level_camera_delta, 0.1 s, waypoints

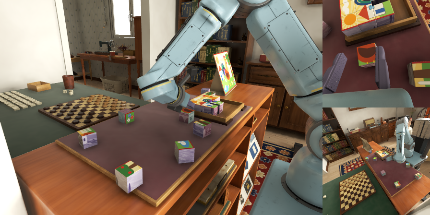R 99 222 641, 59 50 63, 73 0 -69, 52. Base. Camera 309, 0 34 94, 100 0 0

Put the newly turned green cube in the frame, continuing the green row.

R498489504489567521500 B500500500
